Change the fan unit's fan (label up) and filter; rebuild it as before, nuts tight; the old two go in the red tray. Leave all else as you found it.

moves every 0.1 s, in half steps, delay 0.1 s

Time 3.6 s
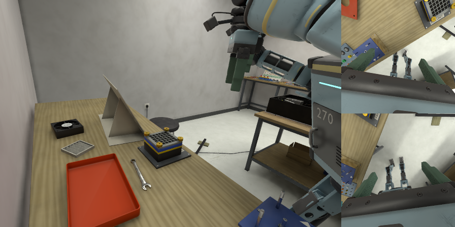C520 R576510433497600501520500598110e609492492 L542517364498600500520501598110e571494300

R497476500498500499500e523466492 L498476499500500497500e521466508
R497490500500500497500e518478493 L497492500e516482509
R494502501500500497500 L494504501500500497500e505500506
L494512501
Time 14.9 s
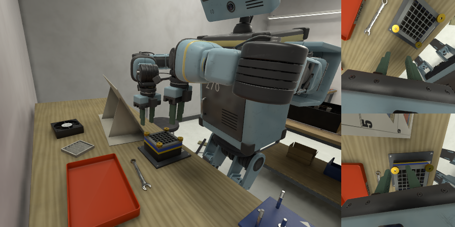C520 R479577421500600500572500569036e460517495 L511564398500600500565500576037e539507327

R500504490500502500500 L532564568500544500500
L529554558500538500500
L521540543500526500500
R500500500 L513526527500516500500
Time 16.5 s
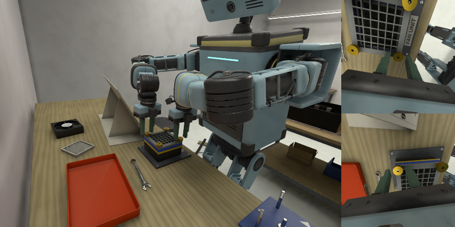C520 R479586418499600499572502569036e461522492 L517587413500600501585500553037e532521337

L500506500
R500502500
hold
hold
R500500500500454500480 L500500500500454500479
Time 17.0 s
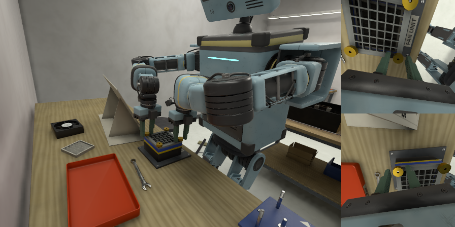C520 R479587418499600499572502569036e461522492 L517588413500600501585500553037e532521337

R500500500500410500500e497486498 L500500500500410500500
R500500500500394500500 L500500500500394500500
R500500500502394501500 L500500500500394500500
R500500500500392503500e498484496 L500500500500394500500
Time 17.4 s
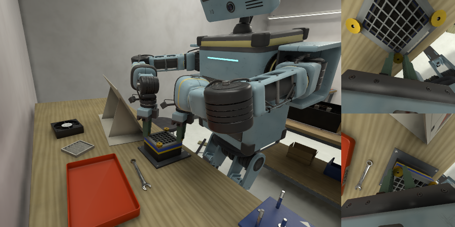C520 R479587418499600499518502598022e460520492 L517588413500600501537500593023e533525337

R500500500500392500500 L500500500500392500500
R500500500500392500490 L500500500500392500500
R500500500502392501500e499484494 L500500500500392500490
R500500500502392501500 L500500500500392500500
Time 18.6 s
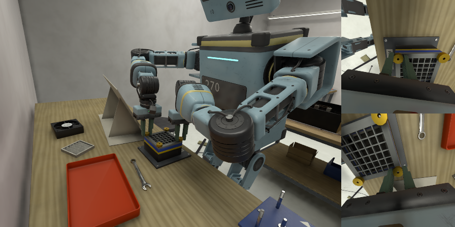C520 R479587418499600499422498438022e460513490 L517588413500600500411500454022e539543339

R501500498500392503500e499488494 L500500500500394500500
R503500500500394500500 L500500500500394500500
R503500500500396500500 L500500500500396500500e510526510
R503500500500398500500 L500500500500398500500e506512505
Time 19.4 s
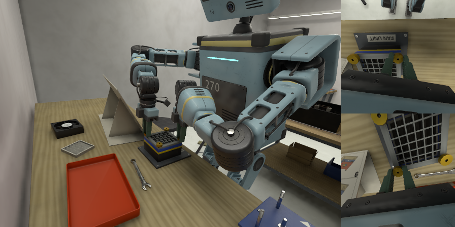C520 R479587418499600498562500421022e460509489 L517588413500600501545501411022e542551342

R502500501502396501500e501490496 L500500500500398500500e500500500
R502500501502396501500 L500500500500396500500e502502501
R502500501502396501500 L500500500500394500500
R502500501502422501500 L500500500500420500500
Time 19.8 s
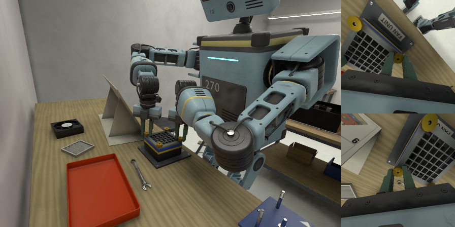C520 R479587418499600499600501498022e460507488 L517587413500600501597500478022e543554343

R502500501500464500500 L500500500500464500500
hold
hold
R502500501500508500510 L500500500500508500510e496488495
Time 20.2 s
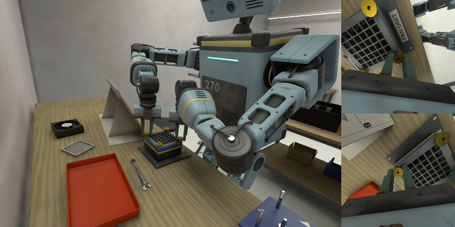C520 R479587418499600499599501514022e460507488 L517587413500600501600500493022e544555344

R502500501500544500508 L500500500500544500508e475442477
R500500500500582500500 L500500500500582500500e465420470
R497500500500600500500 L501500498500598500500
R497500500500604500500e500502503 L501500498500602500500
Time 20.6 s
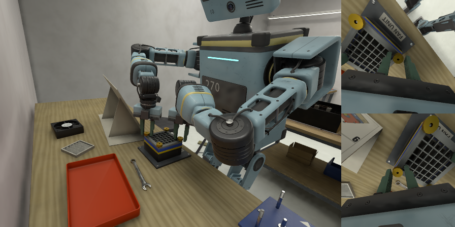C520 R479587418499600499596501473030e460507488 L517588413499600500589501454032e539545340

R500500500500604500500 L500500500500602500500
R500500500500602500500 L500500500500602500500
R502502501500602500500 L500500500500604500500
R500498500499602502500e499504502 L497498500500604500500
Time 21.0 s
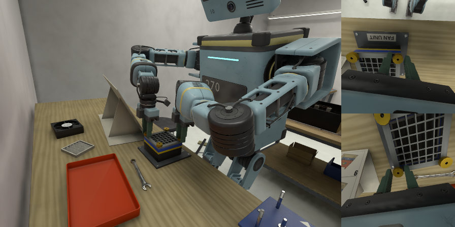C520 R479587418499600499550500413030e460509489 L517588413499600500531501405030e537538338

R500500500500602500500 L500498500500602500500
R500500500498604499500 L502500501500602500500
R500500500498604499500e500506503 L500500500500602500500e490466497
R500500500500602500500 L500500500500602500500
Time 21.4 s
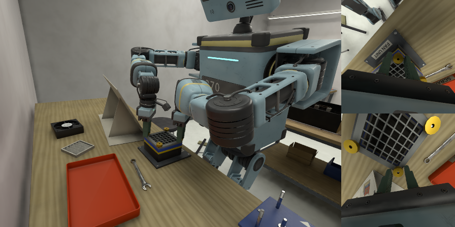C520 R479587418499600498475498403030e460511490 L517588413499600500456500410030e535532337

R498500499500602500500 L498500499500602500500
R501500498498604499500 L500500500500604500500
R500500500498602499500e500506503 L500500500500604500500
R500500500500602500500 L500500500500602500500
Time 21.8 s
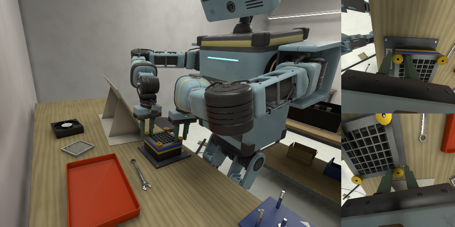C520 R479587418499600498410498457030e460513490 L517588413499600501403500477030e533525337

R500500500500602500500 L500500500500602500500
R500500500498604499500 L500500500500602500500
R499500502498602499500e500508503 L500500500500602500500
R500500500500602500500 L500498500498604499500
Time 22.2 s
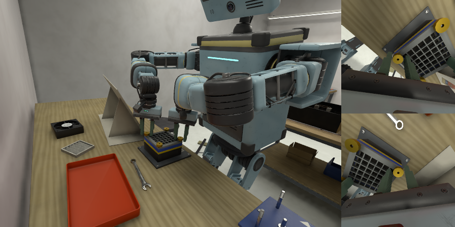C520 R479587418498600498405499532030e460515491 L517588413499600501414499551030e532520337

R501500498500602500500 L500498500500604500500
R500500500498604499500e500510503 L500500500500602500500e495474504
R499500502498604499500 L500500500500602500500
R500500500498602499500 L500500500500602500500
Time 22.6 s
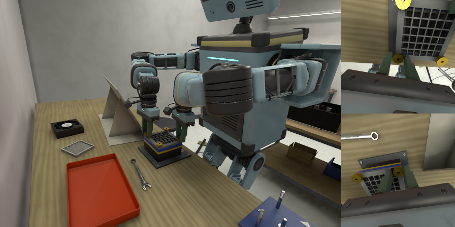C520 R479587418498600499447500585030e460517491 L517588413500600501465499594030e531516338

R502502501498602499500 L500500500500602500500
R500500500500604500500e502508501 L500500500499604502500
R500500500500604500500 L500500500500604500500
R501498498498602499500 L500500500498602499500
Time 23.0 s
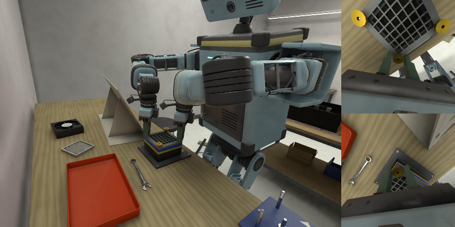C520 R479587418498600499521501598030e460520492 L517588413499600501541500591030e530512339

R500500500498602499500e500512503 L500500500500602500500
R500500500498588499488 L499500502500590500488
R500500500500516500500 L500500500500518500500
R500500500500440500500 L498500499500440500500e501502498
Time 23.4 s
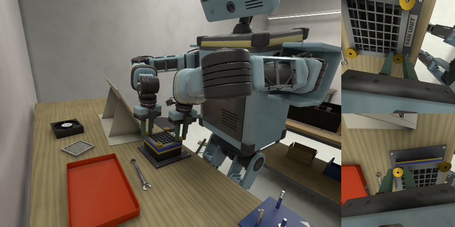C520 R479587418499600498576502565024e460522492 L517588413500600501588500548024e529509340

R500500500502404501500 L498500499500402500500
R500500500502396501500e499482494 L500500500500396500493
R500500500500396500493 L500500500500396500504
R500500500500398500504 L500500500500396500500
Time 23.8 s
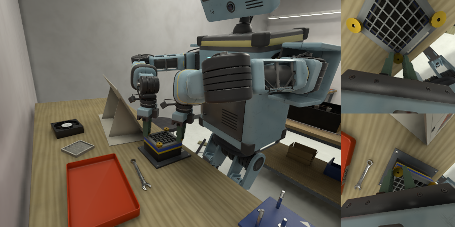C520 R479587418498600498516502599022e460520492 L517588413500600501536500593022e530511339

R500500500502398501500e496486495 L500500500500396500500
R500500500502396501500 L500500500500398500500
R500500500502396501500 L500500500500398500500
R500500500502396501500e501486496 L500500500500396500500
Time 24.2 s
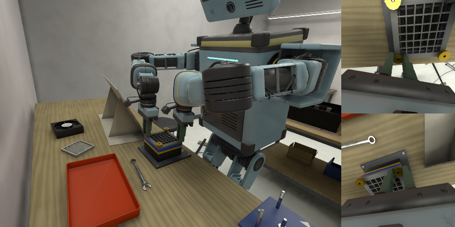C520 R479587418499600498442501582022e460517492 L517588413500600500460499592022e530515338

R500500500502398501500 L500500500500396500500
R500500500502396501500 L500500500500396500500
R500500500502396501500e499486494 L500500500500398500500
R500500500500396503500 L500500500500396500500
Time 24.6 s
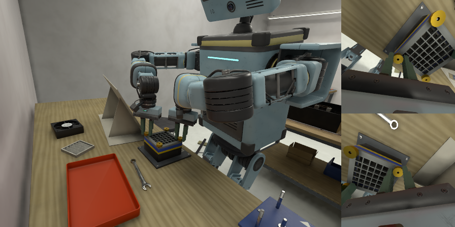C520 R479587418499600499402499518022e460515491 L517588413500600500407500537022e532520338

R500500500500398503500 L499500502500396500500
R500500500500398503500e498488496 L499500502500398500500
R500500500500396500500 L499500502502398501500
R500500500500396500500 L499500502502396501500
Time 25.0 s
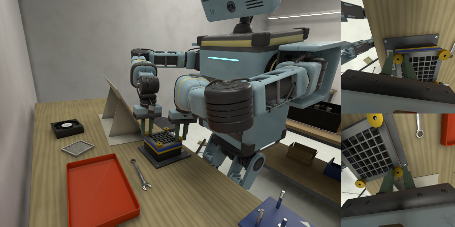C520 R479587418499600499423498436022e460512490 L517587413500600500412500453022e533526337

R500500500502398501500e501490496 L499500502500396500500
R500500500502396501500 L499500502500396500500
R500500500500396500500 L499500502502398501500
R500500500500398500500e500488497 L499500502502398501500
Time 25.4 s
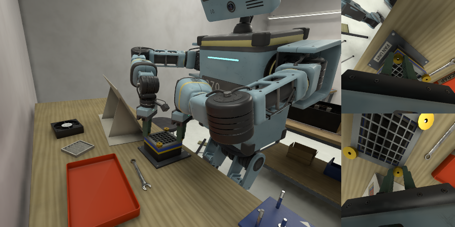C520 R479587418499600499481499402022e460511490 L517587413500600500461500408022e534530337

R500500500500398500500 L497500500500396500500
R500500500502396501500 L497500500500396500500
R500500500500396503500e501490496 L498500499500398500500
R500500500500396500500 L498500499500398500500
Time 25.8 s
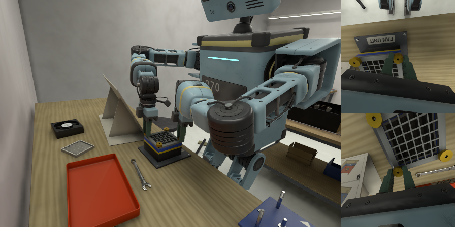C520 R479587418499600499555500417022e460509489 L517587413500600501537501407022e536537338

R500500500500398500500 L498500499500396500500
R500500500502398501500e500492497 L498500499500396500500
R500500500502396501500 L498500499500396500500
R500500500502404501500 L500500500500404500500e507524508
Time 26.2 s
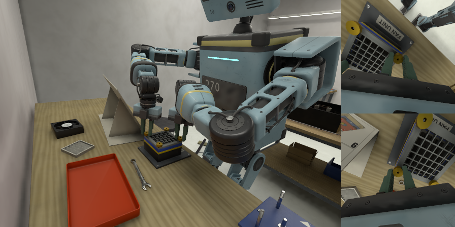C520 R479587418499600499599501489022e460507488 L517587413500600501595500469022e540545340

R500500500500440500500 L500500500500440500500
R500500500500478500500
hold
hold
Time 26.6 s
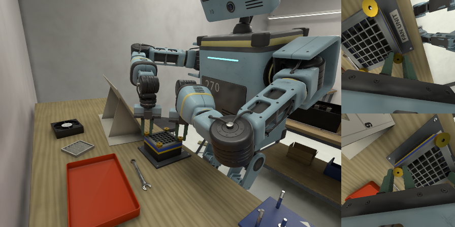C520 R479587418499600499599501516022e460507488 L517587413500600501600500495022e540547340

R500500500500544500510e501496498 L500500500500542500510
R500500500500586500508 L500500500500586500508
R500500500500602500500 L500500500500602500500
R500502500500604500500 L500500500500604500500
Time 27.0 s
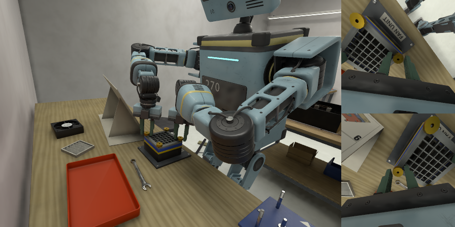C520 R479587418499600499597501475030e460506488 L517587413500600501589501455030e539544339

R500500500500604500500e499504502 L498500499500604500500
R500500500498602499500 L501500498500602500500
R500500500498602499500 L500500500500602500500
R500500500500604500500 L500498500500602500500
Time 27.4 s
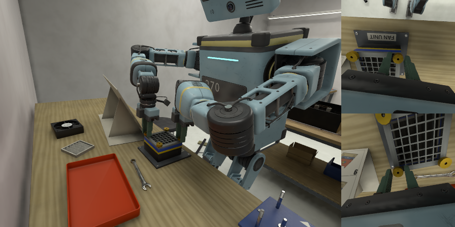C520 R479587418499600499551499414030e460508489 L517587413500600501533501406030e537537338

R500500500500604500500e500502500 L500500500500604500500
R500500500500602500500 L500500500500604500500
R500500500500602500500 L500500500500602500500e491468499
R500500500500602500500 L500500500500602500500
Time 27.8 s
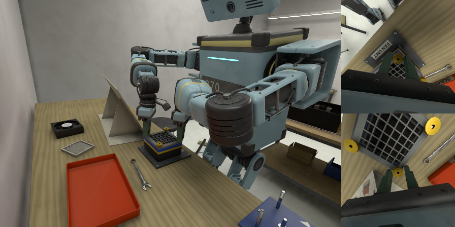C520 R479587418499600499476498403030e460510489 L517587413500600500457500410030e535531337

R500500500498604499500 L500500500500602500500
R500500500498604499500e500508503 L500500500500604500500
R500500500500602500500 L500498500500604500500
R500500500500602500500 L500498500500604500500
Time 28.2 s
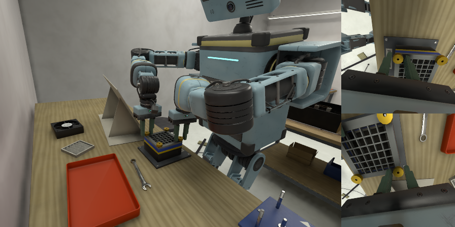C520 R479586418498600499410498456030e460512490 L517587413499600500403499476030e533524337

R500500500498604499500e499508502 L500500500500602500500
R500500500498604499500 L500500500500602500500
R500500500500602500500 L500500500500602500500e493474502
R500498500500602500500 L499498502500604500500
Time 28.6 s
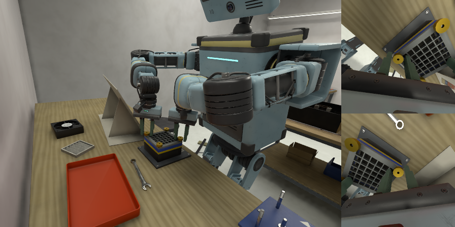C520 R479587418498600499405499532030e460515491 L517587413499600500414499550030e531519337

R500500500498602499500 L500500500498604499500
R500502500498604499500e502510504 L500500500498602499500
R500500500498604499500 L500500500500602500500
R500500500498604499500 L500500500500604500500
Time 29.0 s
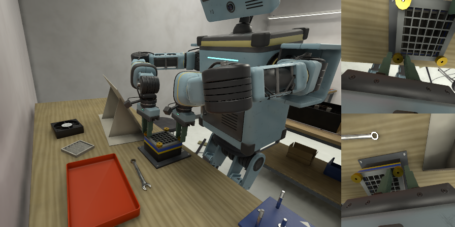C520 R479586418498600498454501589030e460517491 L517587413499600500473500596030e530514338

R502502501500604497500e502512501 L500502500500604500500
R500498500500602500500 L498500499500602500500
R500500500500602500500 L500500500500602500500
R501502498498604499500e502512501 L502500501498604499500
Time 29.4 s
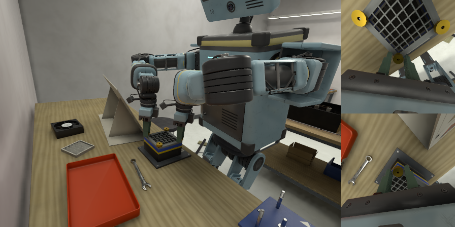C520 R479587418498600499530502596030e460520492 L517588413499600501548500587030e530511339

R498500499498604499500 L500498500498604499500
R500498500500590500488 L498500499500590500488
R500500500500516500500 L500500500500516500500
R501500498500438500500e498488499 L500500500500440500500e500504500
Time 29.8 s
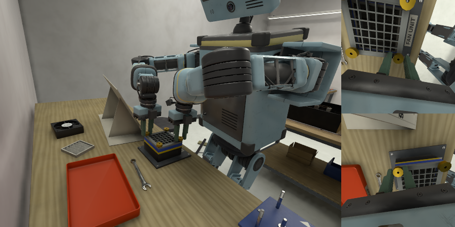C520 R479587418498600499576502565023e461522492 L517588413500600501588500548024e529509340

R500500500500404500500 L500498500500404500500
R500500500502398501493 L500498500500396500500
R500500500502396501504e498486496 L500498500500396500494
R500500500500396500500 L500498500500396500500
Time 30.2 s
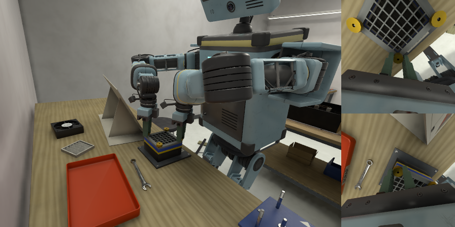C520 R479587418499600499506501600022e460519492 L517588413500600500527500596023e530512339

R500500500500398500500 L500498500500396500500
R500500500502396501500e498484496 L500498500500396500500
R500500500502396501500 L500498500500398500500
R500500500502396501500 L500498500500396500500
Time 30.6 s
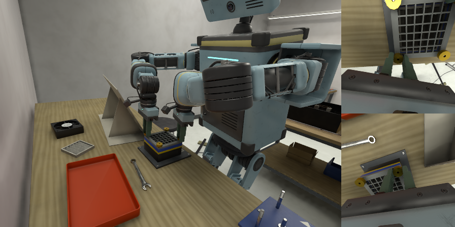C520 R479587418499600499442500582022e460517491 L517587413500600500460500592022e530515338

R500500500502398501500e498488496 L500498500500396500500
R500500500500398503500 L500498500500398500500
R501500498500396503500 L500498500500398500500
R501500498502396501500e499486494 L500498500500396500500
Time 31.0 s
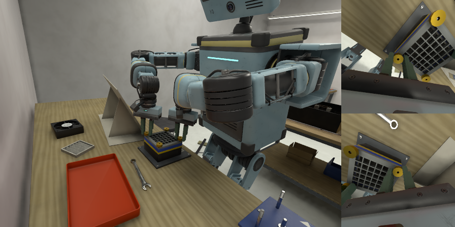C520 R479587418499600498402499518022e460515491 L517587413500600500407500538022e531520337

R501500498502396501500 L500498500500396500500
R501500498500396500500 L500498500500398500500
R501500498500398500500e500490497 L500500500500398500500
R501500498500396500500 L500500500500396500500
